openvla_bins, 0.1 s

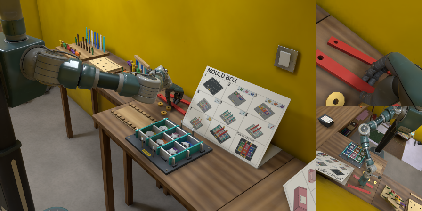R 79 -16 1654, 0 86 51, 80 -31 51, 16, tips 14 25 124, 24 57 125, 5 57 126, -10 41 58, -21 40 53. Base. Camera 833, 2 -87 -50

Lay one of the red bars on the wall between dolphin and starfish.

119 121 112 128 118 122 4 128 128 128 128 128 128 128 128 128 128 128 128 128 128 127 128 128 128
